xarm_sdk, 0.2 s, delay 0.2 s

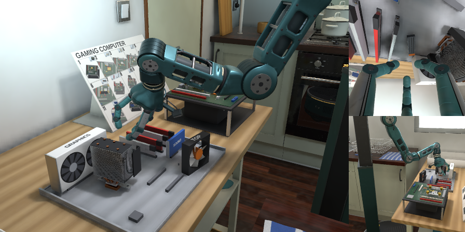R 556 -19 100, 51 -1 -86, 57 75 33, 39, tips 0 -28 152, 24 14 152, -24 14 153. Base. Camera 434 757 488, -1 -91 -41, -100 1 0
arm.set_servo_cartesian([556.3, -18.9, 100.1, 158.8, 22.7, 133.9])
arm.set_gripper_position(227)
arm.move_thumb(0.0, -28.1, 152.4)
arm.move_index(24.4, 14.1, 152.5)
arm.move_middle(-24.2, 14.0, 152.6)
base.move(0.0, 0.0, 0.0)

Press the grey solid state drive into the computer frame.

arm.set_servo_cartesian([557.7, 3.8, 75.4, 177.6, 8.8, 167.2])
arm.set_gripper_position(230)
arm.move_thumb(0.0, -28.3, 152.4)
arm.move_index(24.6, 14.1, 152.8)
arm.move_middle(-24.5, 14.0, 152.9)
base.move(0.1, 0.0, 0.0)
